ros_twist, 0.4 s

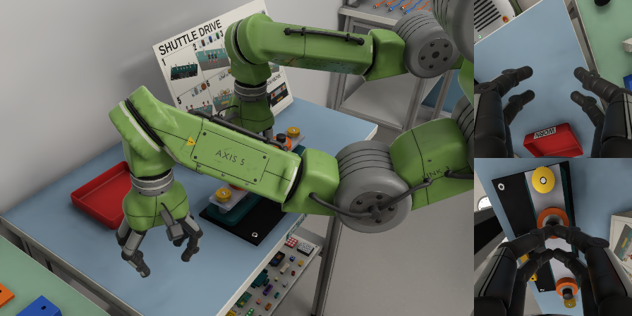R 430 107 982, 0 1 -100, 98 -18 0, 0, tips 18 -5 147, 18 7 147, -18 6 147, -18 -7 146. L 414 379 964, 0 -1 -100, 48 88 -1, 52, tips 19 34 147, 18 -34 147, -18 -34 147, -18 34 147. Base. Camera 37 727 1530, 45 -67 -59, -82 -57 2

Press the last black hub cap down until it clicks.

right_twist: {linear: {x: -0.002, y: -0.001, z: -0.020}, angular: {x: 0.00, y: 0.00, z: 0.00}}
right_gripper: {position: 0.000}
right_thumb: {thumb_x: -0.001, thumb_y: 0.019, thumb_z: -0.012}
right_index: {index_x: 0.000, index_y: -0.029, index_z: -0.014}
right_middle: {middle_x: 0.000, middle_y: -0.030, middle_z: -0.017}
right_ring: {ring_x: 0.000, ring_y: 0.032, ring_z: -0.016}
left_twist: {linear: {x: -0.002, y: -0.001, z: 0.001}, angular: {x: 0.00, y: 0.00, z: 0.00}}
left_gripper: {position: 0.053}
left_thumb: {thumb_x: 0.000, thumb_y: 0.000, thumb_z: 0.000}
left_index: {index_x: 0.000, index_y: 0.000, index_z: 0.000}
left_middle: {middle_x: 0.000, middle_y: 0.000, middle_z: 0.000}
left_ring: {ring_x: 0.000, ring_y: 0.000, ring_z: 0.000}
cmd_vel: {linear: {x: 0.000, y: 0.000}, angular: {z: 0.000}}
